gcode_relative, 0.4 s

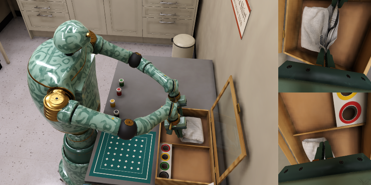R 618 -75 66, 34 -6 -94, -94 0 -34, 6. L 619 67 67, 34 -21 -92, -94 0 -35, 6. Base. Camera 500 -915 1261, -9 69 -72, 99 11 -1

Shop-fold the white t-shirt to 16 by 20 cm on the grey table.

T1 G91 G1 X-13.9 Y0.5 Z-11.3 A0.0 B3.4 C0.1 S7.1
T2 G91 G1 X-13.6 Y0.4 Z-12.1 A-0.1 B3.1 C0.1 S7.3
